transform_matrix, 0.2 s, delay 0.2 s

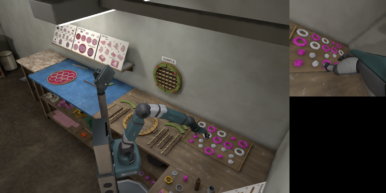R 618 10 194, -1 0 -100, 100 0 -1, 50, tips 57 38 118, 21 104 125, 4 104 125. Base. Camera -1 -984 1393, 16 79 -59, 98 -20 -1
matrix: 0.003 1.000 -0.010 0.618 1.000 -0.003 -0.004 0.010 -0.004 -0.010 -1.000 0.194; gripper: 0.050; thumb: 0.057 0.038 0.118; index: 0.021 0.104 0.125; middle: 0.004 0.104 0.125
base: 0.000 0.000 0.000

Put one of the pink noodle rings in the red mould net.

matrix: -0.074 0.997 0.002 0.688 0.997 0.074 -0.005 0.061 -0.005 0.002 -1.000 0.179; thumb: 0.065 0.039 0.115; middle: 0.004 0.103 0.125
base: 0.000 0.000 0.001
